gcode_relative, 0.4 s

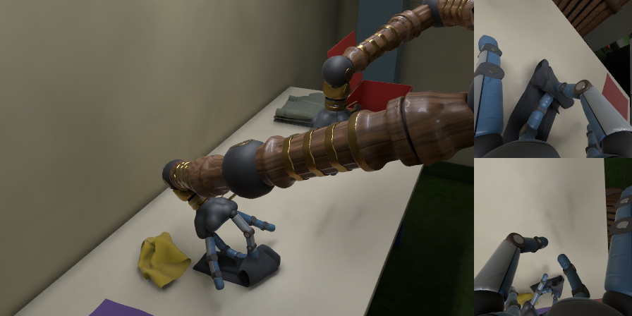R 481 -290 178, 0 1 -100, -44 90 1, 35, tips 0 -27 179, 143 0 160, 0 27 179, -143 0 161. L 591 39 52, -75 5 -66, -66 4 75, 9, tips 0 16 179, 131 0 170, 0 -13 175, -132 0 168. Base. Camera 136 910 870, 42 -77 -47, -89 -46 -4

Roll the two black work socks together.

T1 G91 G1 X0.0 Y0.4 Z0.1
T2 G91 G1 X18.8 Y-0.5 Z18.4 A-0.6 B-7.9 C0.3 S31.0
T2 M100 (thumb) 0.0 1.4 -1.0
T2 M100 (index) 2.7 0.0 -2.4
T2 M100 (middle) 0.2 -2.9 1.2
T2 M100 (ring) -5.1 0.0 -4.2
